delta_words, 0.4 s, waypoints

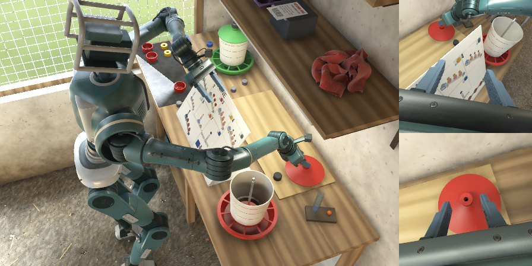R 421 1244 984, 63 75 19, 30 0 -96, 50. L 75 1026 1111, 61 62 -50, -64 0 -77, 68. Base. Camera 1346, 1 75 67, 100 -2 0

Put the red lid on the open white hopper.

R right 22 down 42 away 8 tipaway 0 L right 0 B500500500
